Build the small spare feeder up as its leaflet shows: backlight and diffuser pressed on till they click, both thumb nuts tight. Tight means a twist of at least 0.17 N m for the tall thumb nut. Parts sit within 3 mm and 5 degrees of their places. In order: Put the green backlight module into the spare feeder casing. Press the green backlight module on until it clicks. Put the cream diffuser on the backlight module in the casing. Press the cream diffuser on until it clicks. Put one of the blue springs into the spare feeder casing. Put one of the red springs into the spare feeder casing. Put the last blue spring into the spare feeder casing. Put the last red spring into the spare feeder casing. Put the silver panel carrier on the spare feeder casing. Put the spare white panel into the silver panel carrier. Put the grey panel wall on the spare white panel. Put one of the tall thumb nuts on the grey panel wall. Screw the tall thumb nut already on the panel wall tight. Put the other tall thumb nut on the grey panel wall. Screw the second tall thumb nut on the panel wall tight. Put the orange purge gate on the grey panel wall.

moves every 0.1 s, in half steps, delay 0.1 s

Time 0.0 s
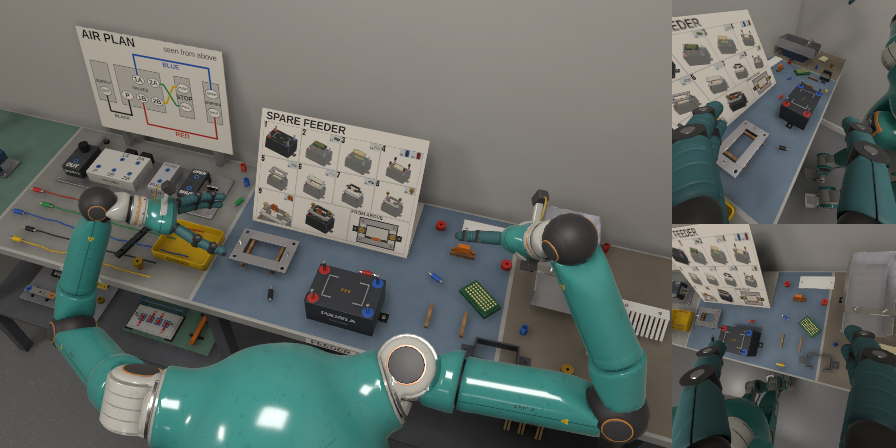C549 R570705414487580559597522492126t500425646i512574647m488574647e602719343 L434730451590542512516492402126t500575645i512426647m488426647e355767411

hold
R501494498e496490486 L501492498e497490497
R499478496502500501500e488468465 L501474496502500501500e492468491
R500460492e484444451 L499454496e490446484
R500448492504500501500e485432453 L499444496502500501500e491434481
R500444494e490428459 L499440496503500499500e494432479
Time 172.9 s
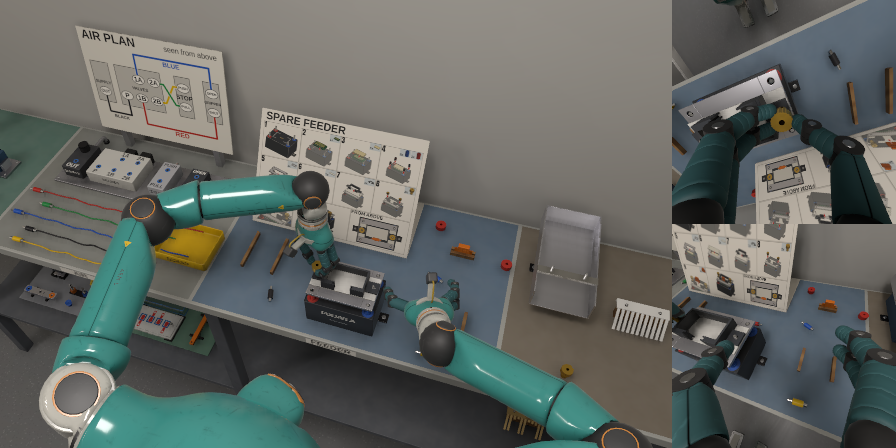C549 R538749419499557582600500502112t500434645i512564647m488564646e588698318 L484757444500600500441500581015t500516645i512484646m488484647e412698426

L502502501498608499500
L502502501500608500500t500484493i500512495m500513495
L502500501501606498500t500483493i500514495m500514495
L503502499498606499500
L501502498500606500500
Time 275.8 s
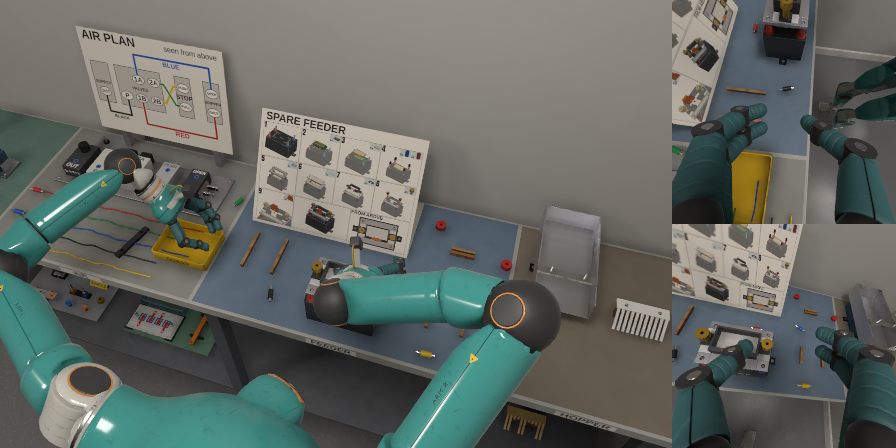C549 R515730420531562572595475480069t500456645i512542646m488543647e554658349 L424748458561578485475500403037t500527645i512473647m488474647e344711408

done
